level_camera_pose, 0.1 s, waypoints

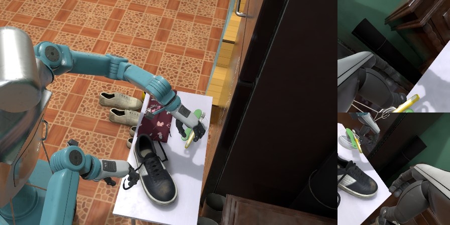R -79 994 499, 14 99 2, 98 -14 17, 36, tips 15 21 124, 21 72 126, 4 72 125. L 147 1081 731, 19 98 -9, -88 21 42, 29, tips 15 -24 125, 21 -69 126, 4 -69 125. Camera 1807, 5 79 61, 100 -6 0
R480748375514599502598486517036t500500500i500500500m500500500 L537770433519598491412521542029t500500500i500500500m500500500

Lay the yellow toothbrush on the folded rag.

R480748375514599502598486517035i501500500m500499500 L537771433519598491412521543029t500499500
